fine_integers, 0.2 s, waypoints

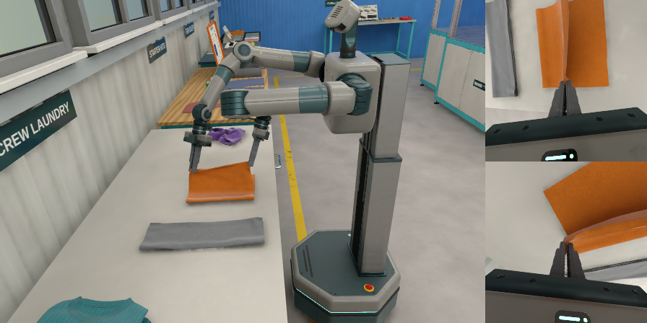R 735 94 907, 23 33 -92, -84 54 -2, 6. L 471 81 920, 30 28 -91, 8 -96 -27, 3. Base. Camera 400 1448 1632, 7 -89 -46, -100 -4 -6
73482,9417,90663,-13332,24168,2602,589,47051,8137,92000,-28235,-601,-4490,294,0,0,0

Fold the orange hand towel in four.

73535,7213,88428,-13290,23960,3028,702,46972,5614,89492,-27697,-721,-4415,0,-3,18,2
